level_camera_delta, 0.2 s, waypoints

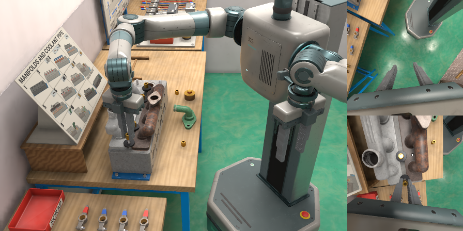R -193 798 962, -1 100 1, 92 1 -39, 16. L 286 681 726, 0 100 0, 88 0 47, 58. Base. Camera 970, -3 60 80, 100 4 0

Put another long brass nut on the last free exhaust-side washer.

R500502502500500500484 L500500500500500499500 B500500500
